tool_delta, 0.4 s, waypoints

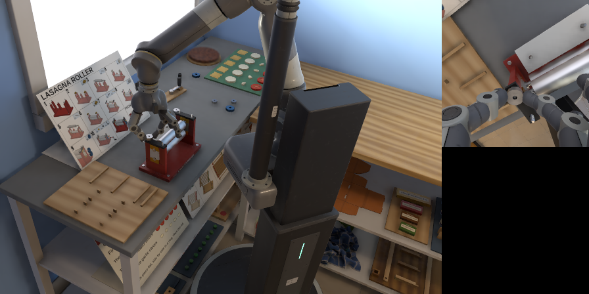R -177 843 1125, -2 100 -1, 88 2 47, 19, tips 0 -23 176, 30 94 176, 0 19 177, -30 94 176. Base. Camera 1870, 5 62 79, 100 -8 0

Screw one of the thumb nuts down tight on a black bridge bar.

R501500495500499436505t500497500i500500500m500503501r500500500 B500500500
